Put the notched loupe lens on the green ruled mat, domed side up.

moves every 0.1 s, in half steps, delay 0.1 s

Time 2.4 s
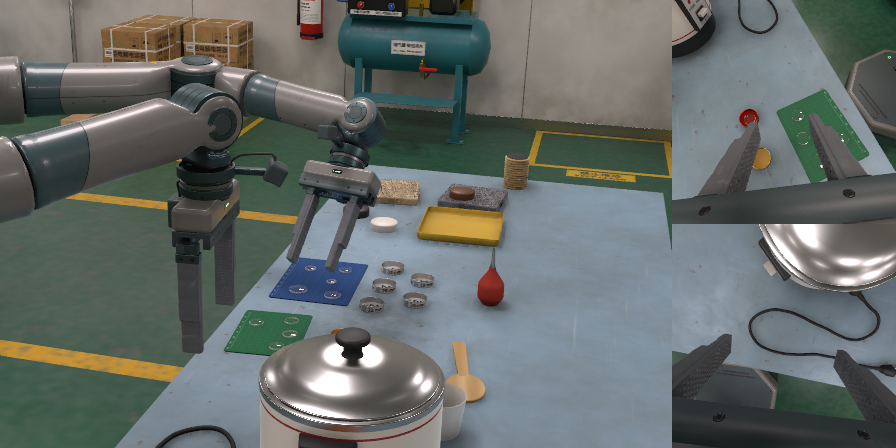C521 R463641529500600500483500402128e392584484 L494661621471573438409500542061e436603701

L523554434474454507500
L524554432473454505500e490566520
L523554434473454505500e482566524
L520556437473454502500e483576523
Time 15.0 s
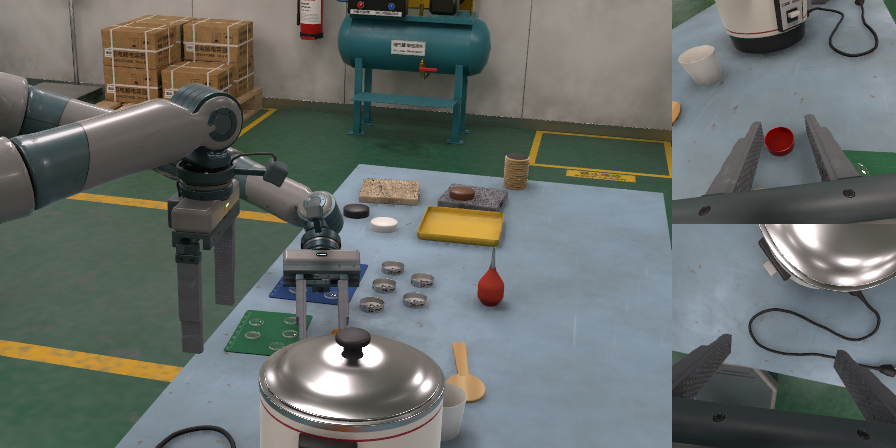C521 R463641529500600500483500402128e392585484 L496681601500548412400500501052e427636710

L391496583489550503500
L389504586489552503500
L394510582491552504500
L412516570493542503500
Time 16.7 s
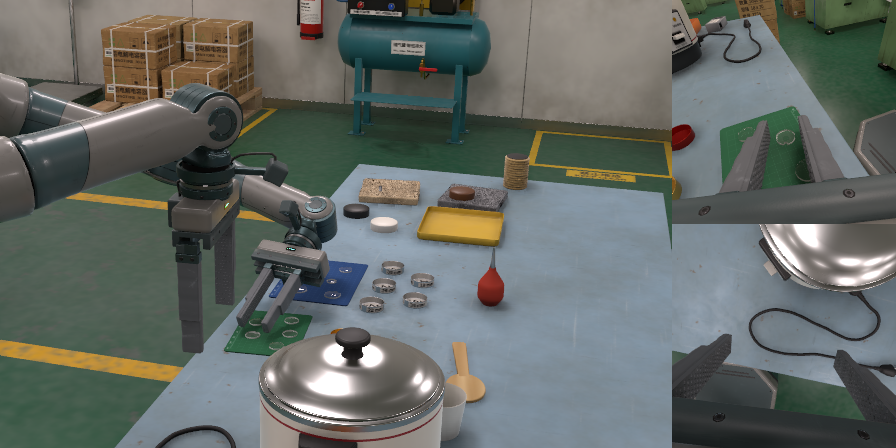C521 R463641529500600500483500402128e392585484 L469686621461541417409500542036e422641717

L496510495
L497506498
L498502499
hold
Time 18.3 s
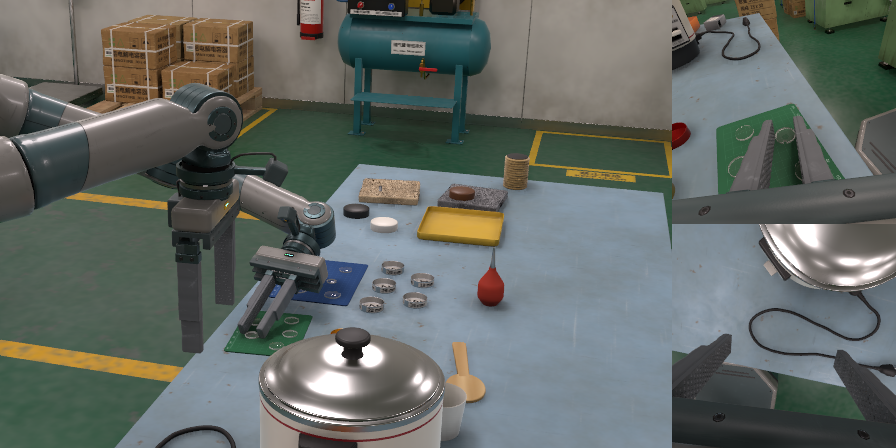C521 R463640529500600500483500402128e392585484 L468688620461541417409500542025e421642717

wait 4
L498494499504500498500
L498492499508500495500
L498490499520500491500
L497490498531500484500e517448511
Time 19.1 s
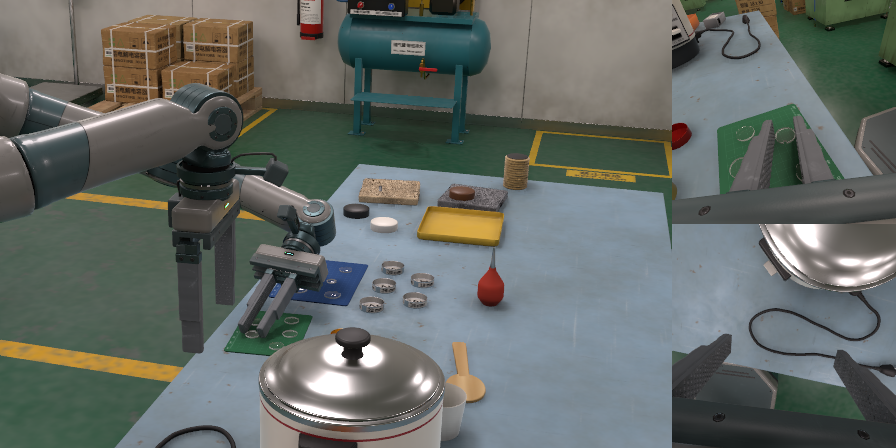C521 R463641529500600500483500402128e392585484 L469687620462544419409500542025e422640718

L497492498541500481500e522432509
L497492498544500478500
L498496499546500479500
L498496499546500479500
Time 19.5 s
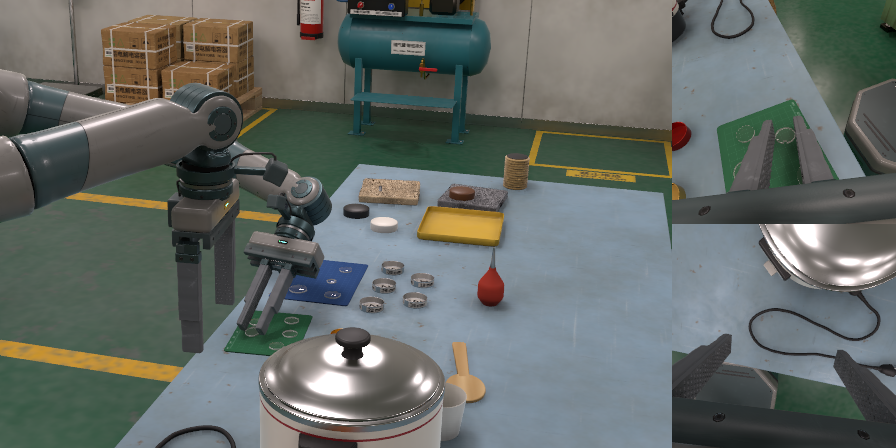C521 R463640529500600500483500402128e392585484 L468687619468565431409500542025e425629720

L501496503546500479500
L500496504547500478500
L500496504547500478500
L500498504547500478500
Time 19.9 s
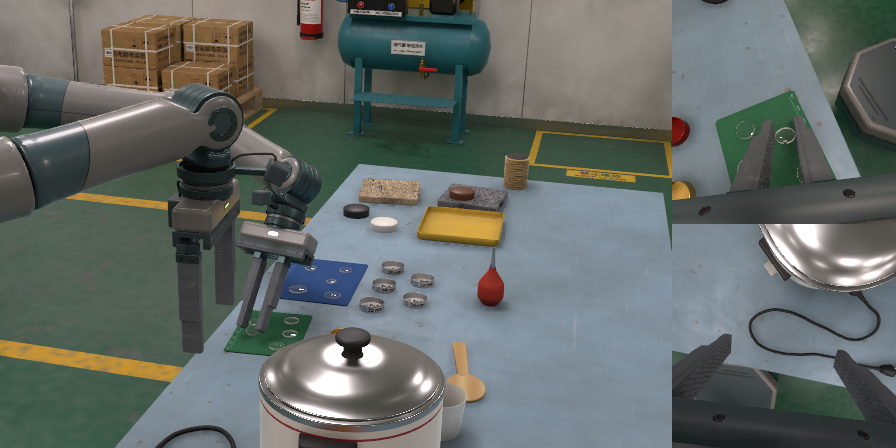C521 R463641529500600500483500402128e392585484 L469687620477584451409500542025e429619717

L501498506546500479500
L501500506546500479500e530442445
L501500506545500477500
L500500507545500477500
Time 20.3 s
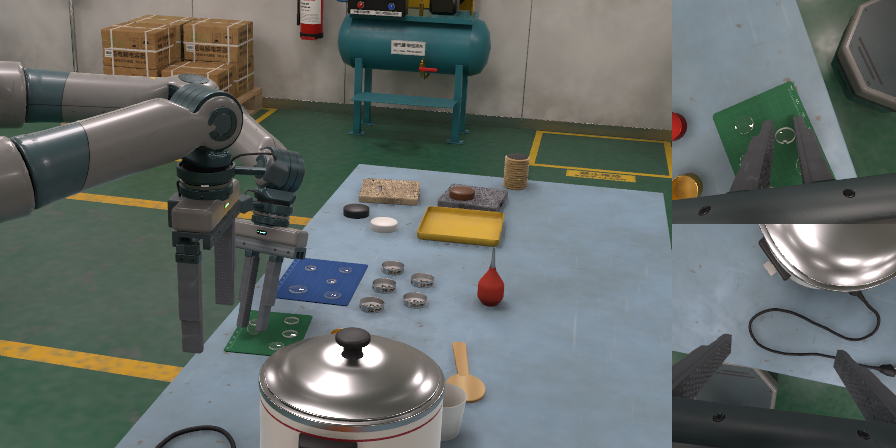C521 R463640529500600500483500402128e392584484 L469687620487596473409500542025e433610710

L500500507547502478500
L502500508546500479500
L503502507546500479500
L502502508547500478500
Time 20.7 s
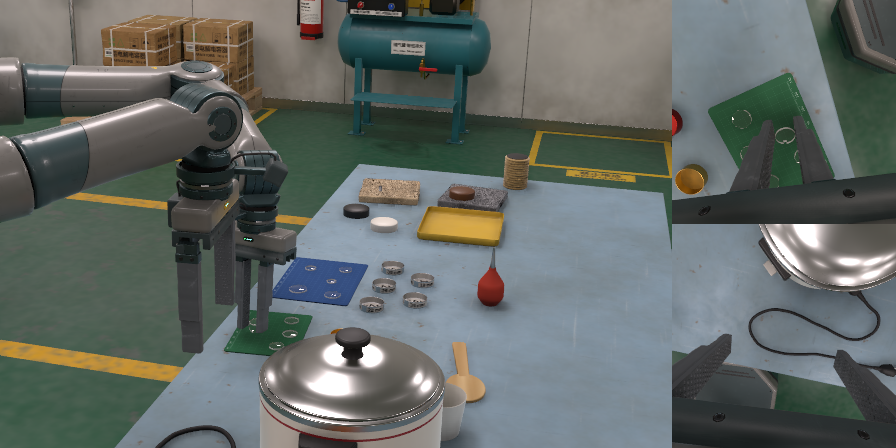C521 R463641529500600500483500402128e392584484 L469687622499600498409500542025e437603700

L502502508547500478500e520470404
L502502508547500478500
L502500508547500478500
L500500507546500479500
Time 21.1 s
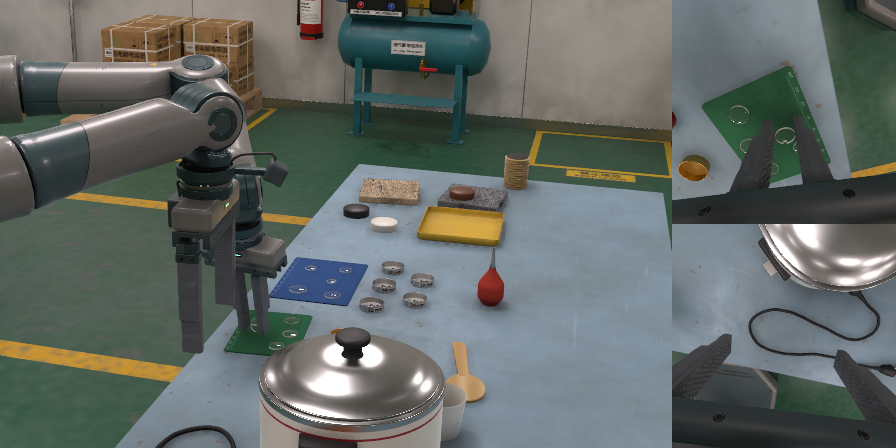C521 R463640529500600500483500402128e392584484 L470688623511597524409500542025e439598685

L500500507543500480500
L501500506537500483500
L500498504525500487500
L499498502
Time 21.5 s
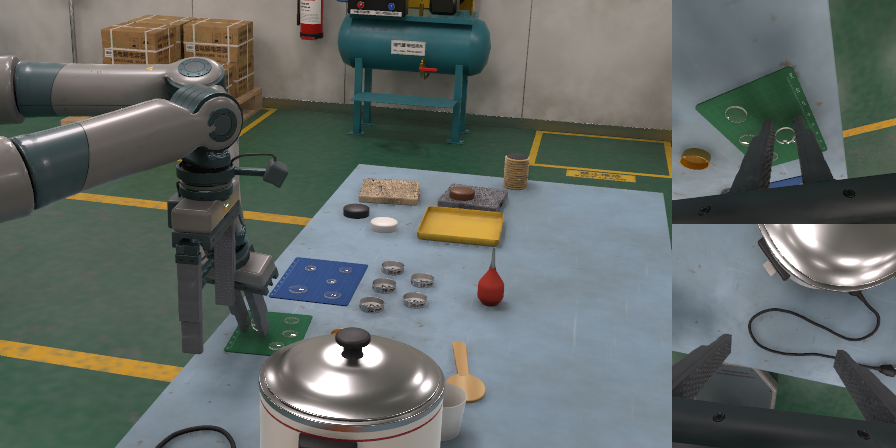C521 R463641528500600500483500402128e392584484 L470688623520588543409500542025e440598672

hold
hold
hold
hold
R499498502
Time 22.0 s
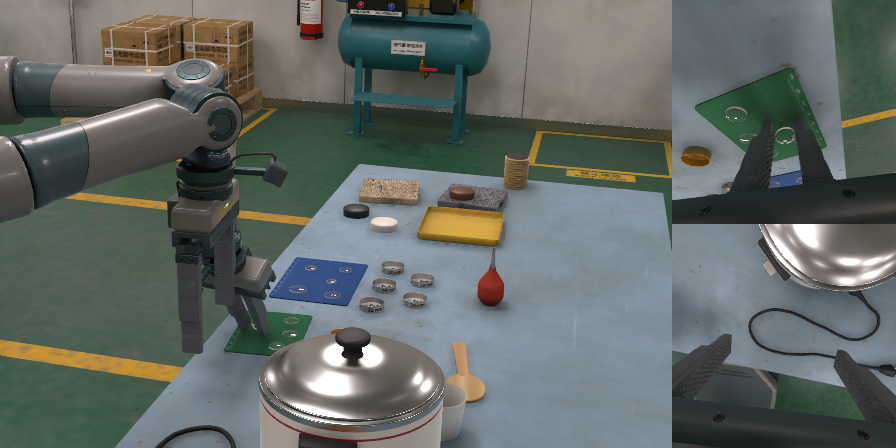C521 R463641529500600500483500402128e392584484 L470688623521587545409500542025e440598670

L498500503
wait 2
L498500503
L499500502
L498502499496500502500
L496502495493500503500e500500504
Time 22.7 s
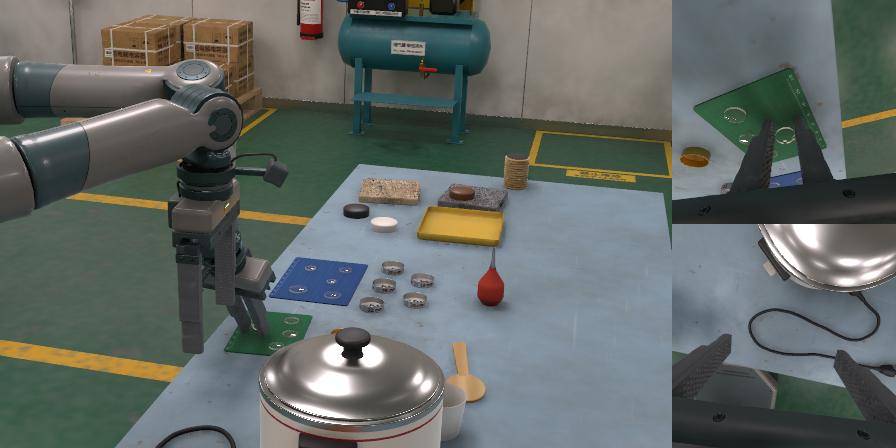C521 R463641529500600500483500402128e392584484 L470689624521587545409500542025e440598671

L494502491490500505500
L492500490487500506500
L492500490484500507500
L493500489483500508500
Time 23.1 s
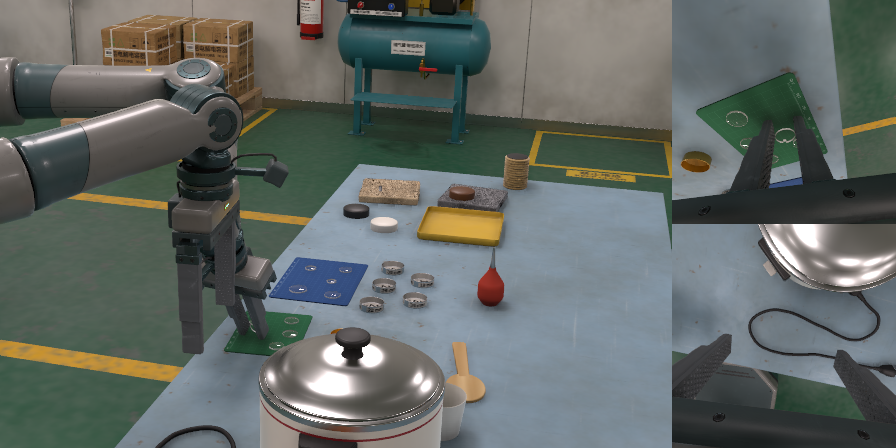C521 R463641529500600500483500402128e392585484 L470689622518590539409500542025e440598673

L493502489480500509500
L492502490476500511500
L492502490470500514500
L492502490466500517500
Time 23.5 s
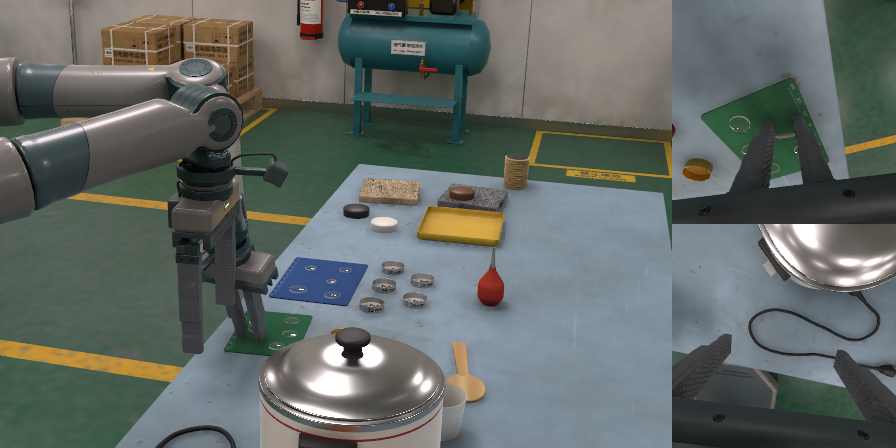C521 R463641529500600500483500402128e392585484 L469690620513595528409500542025e440599680

L494502491461500518500
L494504494459500519500
L497504498464500515500e489520566
L497502498472500511500
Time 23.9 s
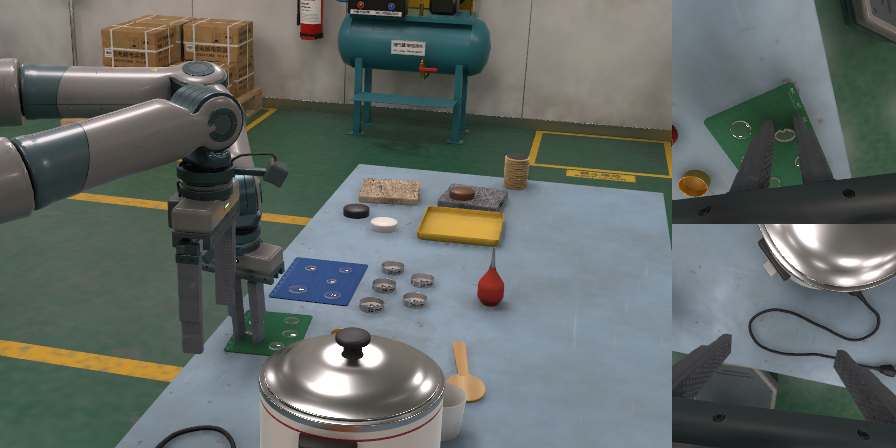C521 R463641529500600500483500402128e392585484 L468690619503600508409500542025e438603692

L498502499481500507500
L497500498491500504508
hold
L497500501
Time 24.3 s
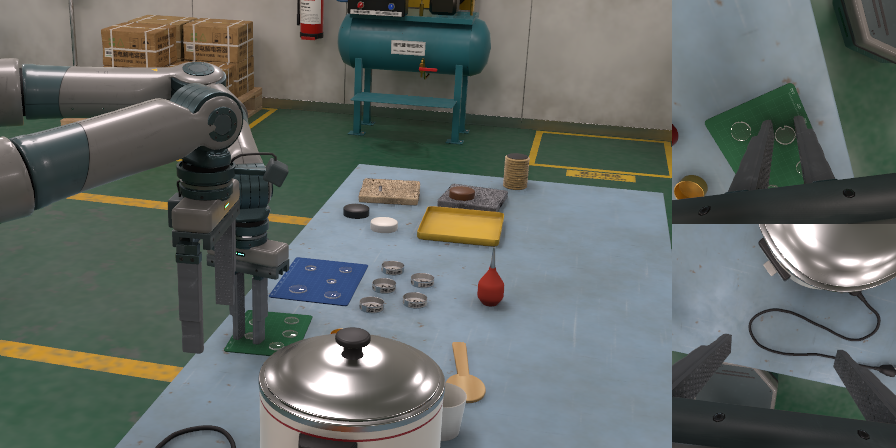C521 R463641529500600500483500402128e392585484 L468691618500600500409500542033e438603696

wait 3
L497488501
L497472501
L499442502
L500414500500500500527
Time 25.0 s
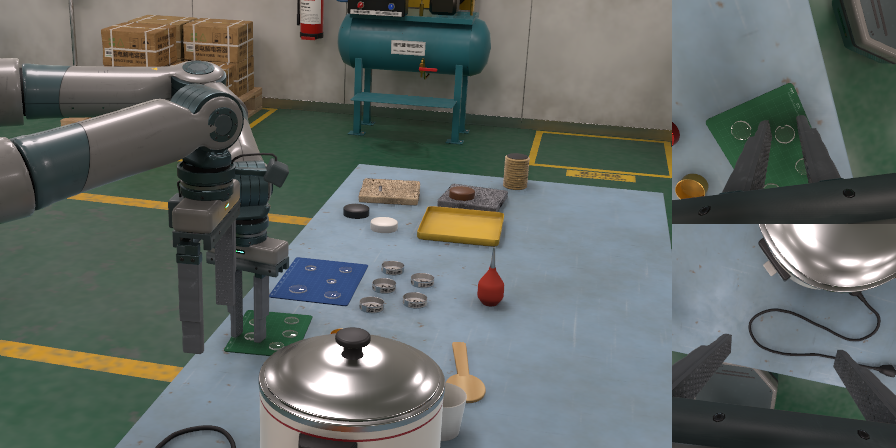C521 R464641529500600500483500402128e392585484 L468688618500600500409500542033e438602696

L499390502
L498380499
L497392501
L497412501e497452498
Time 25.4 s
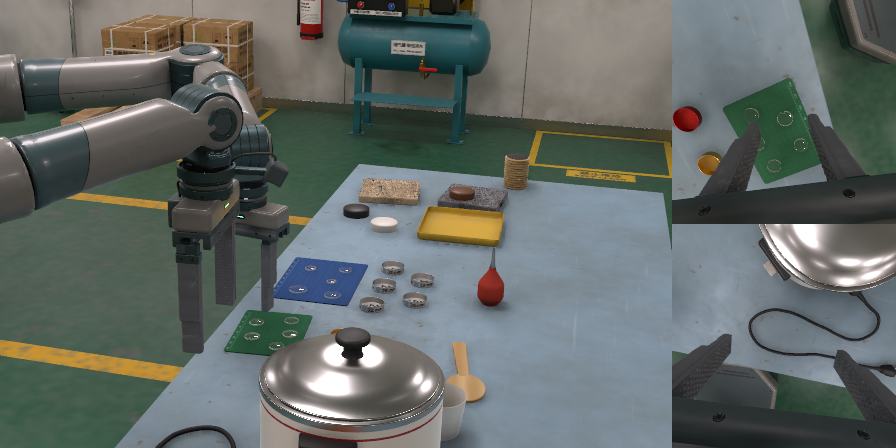C521 R463641529500600500483500402128e392585484 L468670618500600500409500542060e437593697

L497444501
L499470502
hold
hold
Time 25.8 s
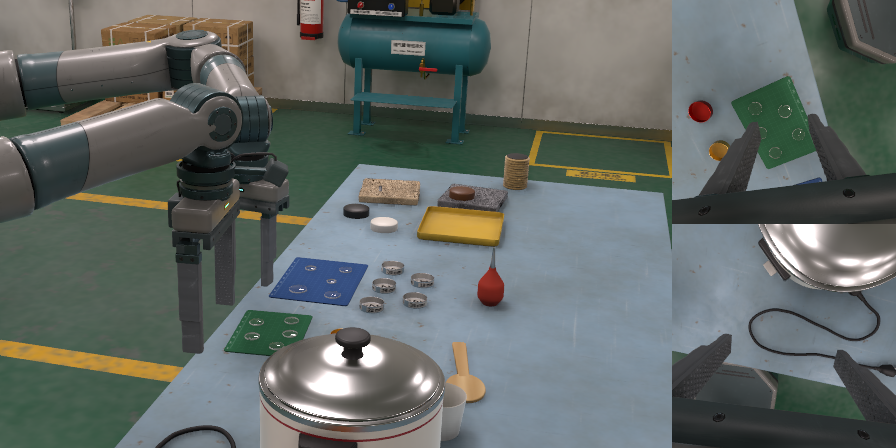C521 R463641529500600500483500402128e392585484 L468663618500600500409500542060e437589697

hold
hold
hold
hold
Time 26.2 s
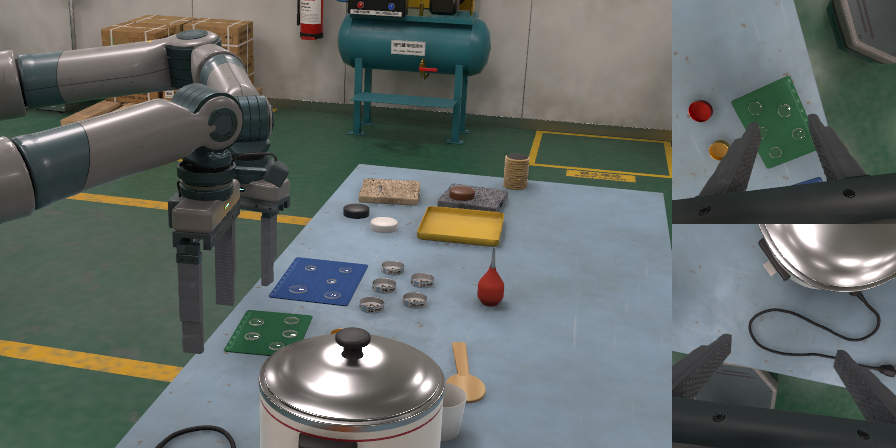C521 R463641529500600500483500402128e392585484 L468663618500600500409500542060e437589697

hold
hold
hold
hold
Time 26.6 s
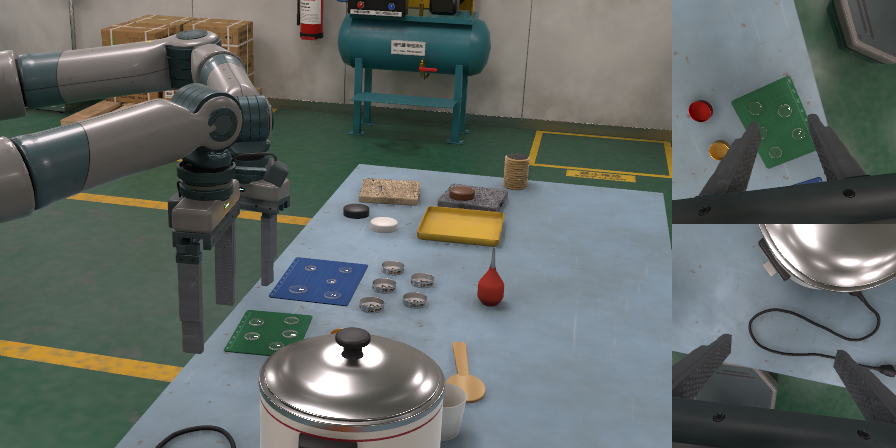C521 R463641529500600500483500402128e392585484 L468663618500600500409500542060e437589697

done
